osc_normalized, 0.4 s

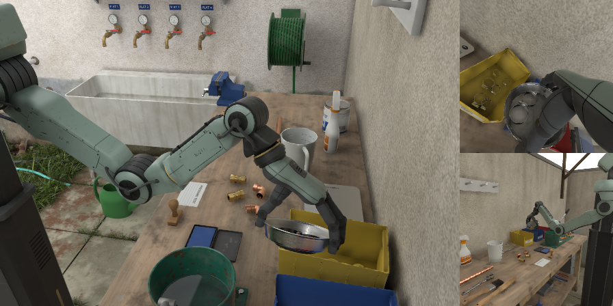R -65 -732 210, -25 3 -97, -13 -99 0, 115, tips 21 -26 140, 28 136 143, 5 130 147, -16 127 145. Camera -649 -730 749, 83 20 -52, 21 -98 -3

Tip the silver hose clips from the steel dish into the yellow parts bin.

[0.013, -0.052, -0.001, 0.024, 0.142, -0.001, -1.00, 0.000, 0.000, 0.000, 0.000, 0.000, 0.000, 0.006, 0.008, 0.002, 0.001, -0.008, 0.005]
